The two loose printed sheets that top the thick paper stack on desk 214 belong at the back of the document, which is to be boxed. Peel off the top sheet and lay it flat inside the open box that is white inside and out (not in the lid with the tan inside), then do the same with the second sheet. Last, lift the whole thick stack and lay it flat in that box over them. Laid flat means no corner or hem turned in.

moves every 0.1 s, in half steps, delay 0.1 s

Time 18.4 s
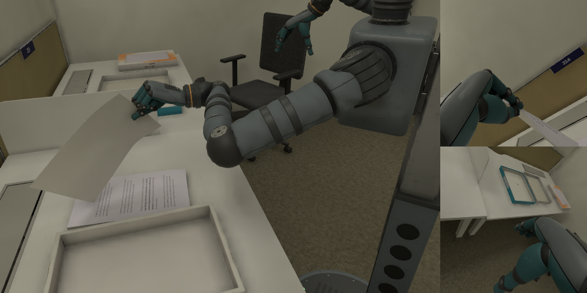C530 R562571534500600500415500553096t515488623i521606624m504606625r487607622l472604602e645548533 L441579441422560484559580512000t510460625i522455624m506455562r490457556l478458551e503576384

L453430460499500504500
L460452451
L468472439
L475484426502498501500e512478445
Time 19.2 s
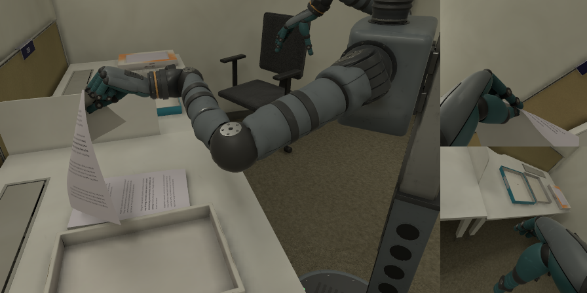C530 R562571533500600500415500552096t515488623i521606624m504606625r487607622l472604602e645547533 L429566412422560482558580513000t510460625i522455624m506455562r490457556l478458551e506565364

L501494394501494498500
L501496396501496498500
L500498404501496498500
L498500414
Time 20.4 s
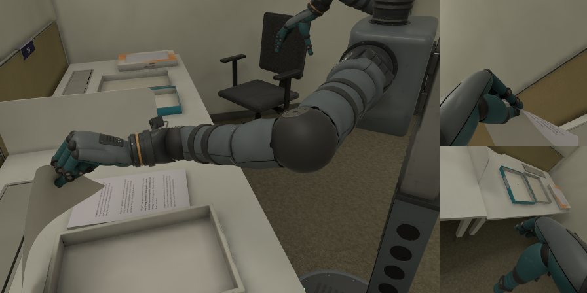C530 R562571533500600500415500552096t515488623i521606624m504606625r487607622l472604602e645547533 L429582368424561479559579516000t510460625i522455624m506455562r490457556l478458551e527549339

L556536514501498496500
L572530518502498494500
L576532520499500496500
L574536519
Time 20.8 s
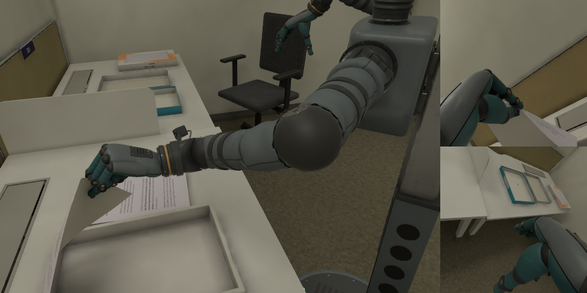C530 R562571533500600500415500552096t515488623i521606624m504606625r487607622l472604602e645547533 L443591372426564479561577517000t509460625i522455624m506455562r490457556l478458551e528548338

L574542519501500498500
L574546519
L572550518
L567556519
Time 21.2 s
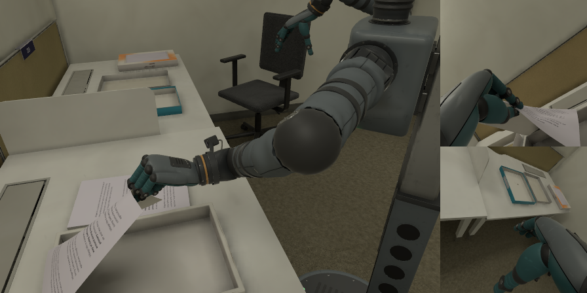C530 R562571533500600500415500552096t515488623i521606624m504606625r487607622l472604602e645547533 L457600376426564480562577517000t509460625i522455624m506455562r490457556l478458551e528549338

L560560517501500496500
L556564514502500494500
L552570513502500494500
L547574511e485556523
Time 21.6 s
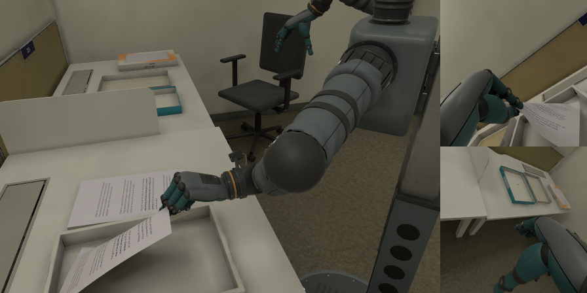C530 R562571533500600500415500552096t515488623i521606624m504606625r487607622l472604602e645547533 L470614380428566480564575518000t509460625i522455624m506455562r490457556l478458551e525558341

L539578509502500494500e488556526
L531578509502500494500
L526572505500500492500
L518562503503500490500
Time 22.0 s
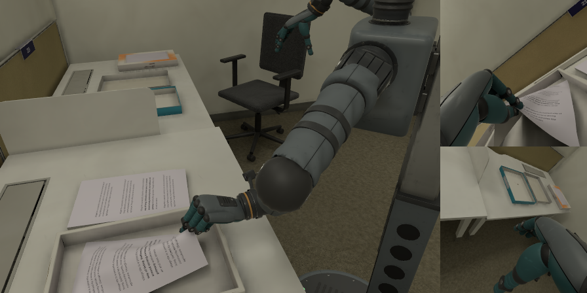C530 R562571533500600500415500552096t515488623i521606624m504606625r487607622l472604602e645547533 L478631382430569481566573518000t508458624i522455624m506455562r490457556l478458551e523571346

L512554501503500490500
L508546500503500490500
L502526501502500492500
L502508501
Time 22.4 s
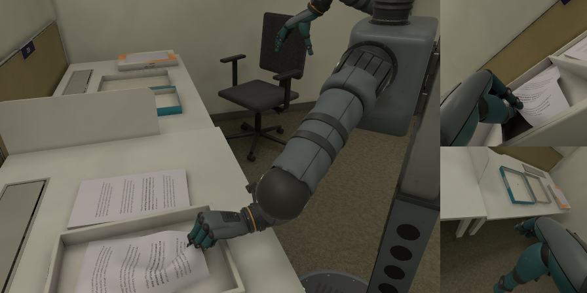C530 R562571533500600500415500552096t515488623i521606624m504606625r487607622l472604602e645547533 L480642383435574483571567519000t508458624i522456624m506455562r490457556l478458551e524578349

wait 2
L501500498t508487496
Lt508494498i496502499m500501503r500501502l500501501
Lt507508500i495489502m500502507r500501504l501502505
Lt508517500i495478502m500501506r500503507l501503506
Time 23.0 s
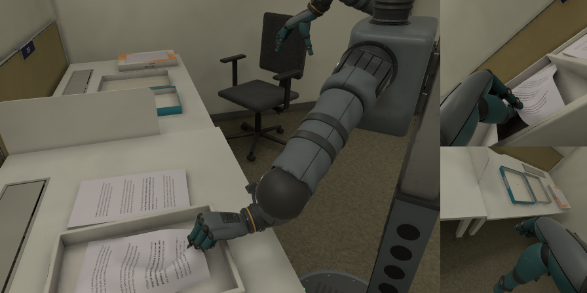C530 R562571533500600500415500553096t515488623i521606624m504606625r487607622l472604602e645547533 L480643383435574483572567519000t507458624i521455624m506455563r490457556l478458551e524578349

Lt509518501i495473502m500501508r500502507l501502506
Lt505513500i497480499m500500506
Lt501504500i499493499m500500503l500500503
Li500501499m500499501r500500502
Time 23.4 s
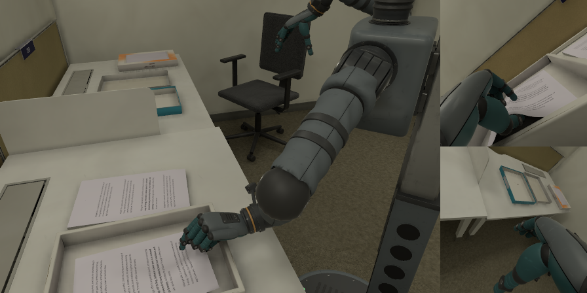C530 R562571533500600500415500552096t515488623i521606624m504606625r487607622l472604602e645547533 L480643383435574482572567519017t515475624i515430626m506457573r490460564l479461558e524578349

L502500501501500498500t499499500i500502500
L512498501504500487500
L520498504508500473500t499499500
L522498504509500469500t500500501
